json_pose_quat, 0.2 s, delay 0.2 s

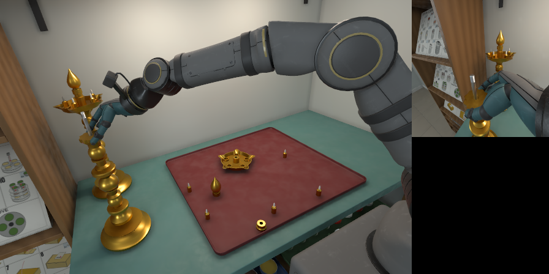R 500 478 1171, -13 75 -65, 99 17 0, 31, tips 13 8 105, 13 67 105, 6 38 52. Base. Camera -24 417 1378, 82 -33 -47, -42 -90 -10
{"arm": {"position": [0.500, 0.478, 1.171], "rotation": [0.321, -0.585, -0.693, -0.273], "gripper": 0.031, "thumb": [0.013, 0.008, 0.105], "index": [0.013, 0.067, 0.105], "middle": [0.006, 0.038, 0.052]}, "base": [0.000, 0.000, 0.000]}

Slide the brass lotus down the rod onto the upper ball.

{"arm": {"position": [0.499, 0.478, 1.170], "rotation": [0.321, -0.585, -0.694, -0.272], "gripper": 0.037, "thumb": [0.013, 0.004, 0.104], "index": [0.013, 0.071, 0.105]}}
